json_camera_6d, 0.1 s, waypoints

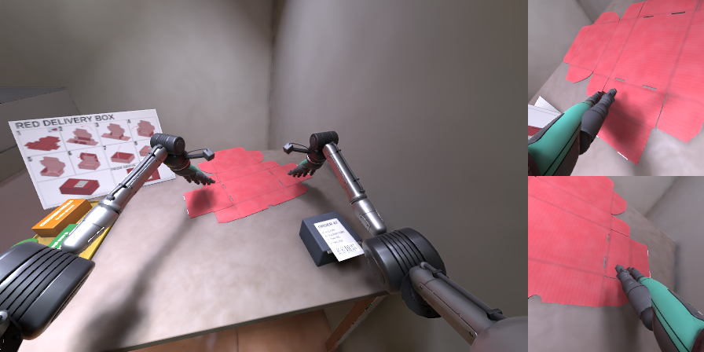R 149 49 675, -2 95 31, -8 -31 95, 30, tips 56 104 74, 27 143 97, 5 154 102, -17 145 98, -40 123 85. L -237 76 614, -4 96 27, -6 27 -96, 29, tips 56 -104 74, 27 -143 97, 4 -153 102, -17 -145 98, -40 -123 85. Base. Head -10 26. Camera 1285, 3 -82 -57
{"right": {"position": [0.149, 0.049, 0.675], "rotation": [-0.997, 0.009, -0.079, -0.078, -0.308, 0.948], "gripper": 0.030, "thumb": [0.056, 0.104, 0.074], "index": [0.027, 0.143, 0.097], "middle": [0.005, 0.154, 0.102], "ring": [-0.017, 0.145, 0.098], "little": [-0.040, 0.123, 0.085]}, "left": {"position": [-0.237, 0.076, 0.614], "rotation": [0.998, 0.052, -0.047, -0.060, 0.267, -0.962], "gripper": 0.029, "thumb": [0.056, -0.104, 0.074], "index": [0.027, -0.143, 0.097], "middle": [0.004, -0.153, 0.102], "ring": [-0.017, -0.145, 0.098], "little": [-0.040, -0.123, 0.085]}, "base": [0.000, 0.000, 0.000], "head": [-0.178, 0.448]}

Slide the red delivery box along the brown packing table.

{"right": {"position": [0.172, 0.056, 0.667], "rotation": [-0.998, 0.001, -0.057, -0.055, -0.275, 0.960], "gripper": 0.029, "thumb": [0.056, 0.103, 0.074], "index": [0.027, 0.143, 0.097], "middle": [0.005, 0.154, 0.102], "ring": [-0.017, 0.145, 0.098], "little": [-0.040, 0.123, 0.085]}, "left": {"position": [-0.266, 0.069, 0.624], "rotation": [0.997, 0.053, -0.048, -0.061, 0.261, -0.963], "gripper": 0.029, "thumb": [0.057, -0.103, 0.074], "index": [0.027, -0.142, 0.098], "middle": [0.004, -0.153, 0.102], "ring": [-0.017, -0.145, 0.098], "little": [-0.040, -0.123, 0.085]}, "base": [-0.001, 0.000, 0.000], "head": [-0.175, 0.450]}
